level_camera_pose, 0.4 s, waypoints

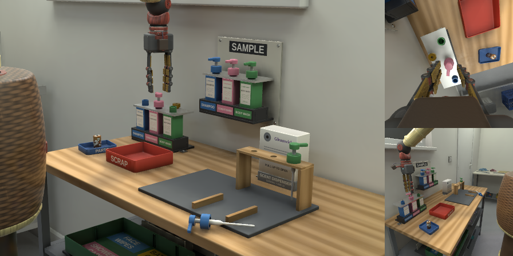R -113 309 1892, 0 100 0, -90 0 -43, 45. Base. Camera 517, 0 23 97, 100 -1 0
R472577723500600500410500457045 B500500500

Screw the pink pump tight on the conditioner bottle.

R472577723500600501481501402045
